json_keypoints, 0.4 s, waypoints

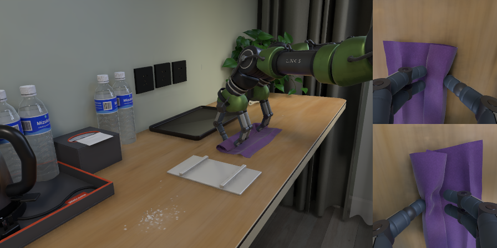R 466 -74 777, 0 0 -100, -100 1 0, 25, tips 0 -22 145, 12 20 147, -12 20 147. L 468 82 778, 0 0 -100, 100 -1 0, 24, tips 0 21 145, 12 -20 146, -12 -20 147. Base. Camera 96 793 1077, 58 -76 -30, -80 -59 -4
{"right": {"points": [466.6, -73.9, 897.2, 488.5, -74.3, 777.2, 443.9, -73.6, 777.3], "thumb": [0.0, -21.5, 145.4], "index": [11.5, 20.1, 146.6], "middle": [-11.5, 20.3, 146.9]}, "left": {"points": [468.4, 82.3, 897.6, 490.1, 81.6, 777.6, 446.0, 82.2, 777.7], "thumb": [0.0, 21.2, 145.3], "index": [11.5, -20.0, 146.2], "middle": [-11.5, -20.0, 146.5]}, "base": [0.0, 0.0, 0.000]}

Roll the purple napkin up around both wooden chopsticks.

{"right": {"points": [445.1, -74.9, 925.6, 468.3, -74.8, 805.6, 421.9, -74.2, 805.6], "thumb": [0.0, -22.5, 145.4], "index": [11.5, 20.6, 146.6], "middle": [-11.5, 21.3, 146.9]}, "left": {"points": [446.7, 83.8, 926.0, 469.4, 83.3, 806.0, 423.8, 83.9, 806.0], "thumb": [0.0, 21.9, 145.2], "index": [11.5, -21.1, 146.2], "middle": [-11.5, -20.6, 146.5]}, "base": [0.1, 0.3, 0.000]}
